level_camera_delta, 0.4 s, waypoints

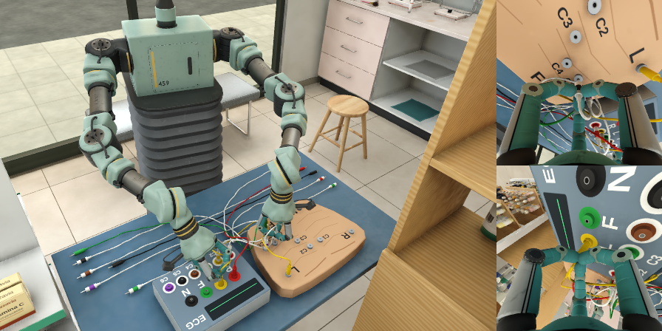R -43 831 609, 51 83 -23, -3 28 96, 1, tips 0 -9 133, 6 3 130, -8 6 134. L 111 843 764, -2 100 -2, 59 0 -81, 6, tips 0 11 132, 11 -7 133, -8 -5 133. Base. Camera 929, 2 61 79, 100 -4 0

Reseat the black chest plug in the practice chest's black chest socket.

R499503500500500500499t500509494i493496495m512492490 L499503499500500500494t500486490i481512483m518511483 B500500500
